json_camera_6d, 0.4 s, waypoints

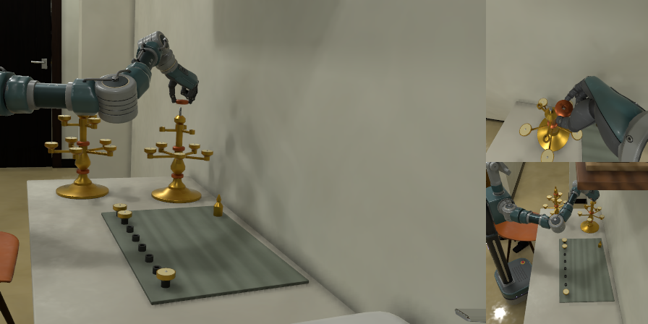R -192 -201 1676, -16 74 66, 98 2 22, 24, tips 15 18 125, 14 69 126, 6 45 63, -10 43 56, -22 42 51. Base. Camera 495, 7 -98 -20
{"arm": {"position": [-0.192, -0.201, 1.676], "rotation": [-0.146, -0.676, 0.722, 0.975, 0.023, 0.219], "gripper": 0.024, "thumb": [0.015, 0.018, 0.125], "index": [0.014, 0.069, 0.126], "middle": [0.006, 0.045, 0.063], "ring": [-0.010, 0.043, 0.056], "little": [-0.022, 0.042, 0.051]}, "base": [0.000, 0.000, 0.000]}

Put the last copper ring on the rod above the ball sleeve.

{"arm": {"position": [-0.200, -0.198, 1.707], "rotation": [-0.147, -0.676, 0.722, 0.975, 0.023, 0.219], "gripper": 0.009, "thumb": [0.016, 0.034, 0.122], "index": [0.016, 0.054, 0.122], "middle": [0.006, 0.044, 0.064], "ring": [-0.010, 0.042, 0.056], "little": [-0.021, 0.042, 0.051]}, "base": [0.000, 0.000, 0.000]}
